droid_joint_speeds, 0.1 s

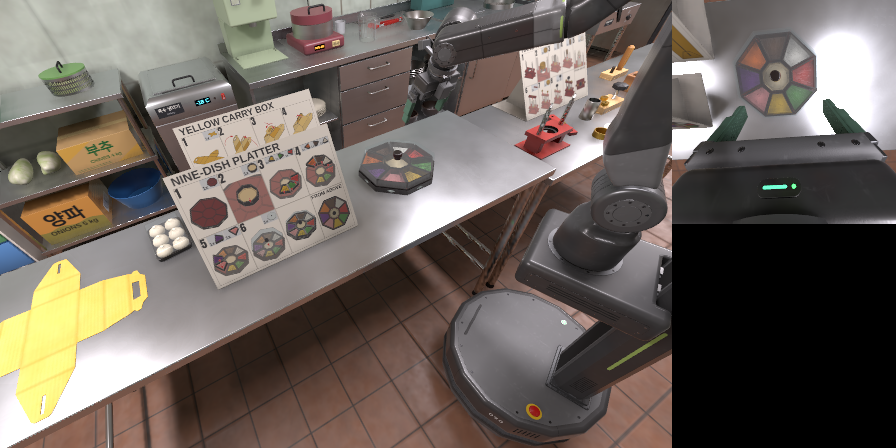R joints -9 21 87 -10 57 35, 566 -20 238, 28 -11 -95, -37 -93 0, 110. Torso joints 421. Base. Camera 208 771 670, 47 -50 -72, -78 -63 -7

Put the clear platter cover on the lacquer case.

[-0.04, -0.16, 0.19, -0.01, -0.02, 0.05, 0.00, 0.000, 0.000, 0.000, 0.00]
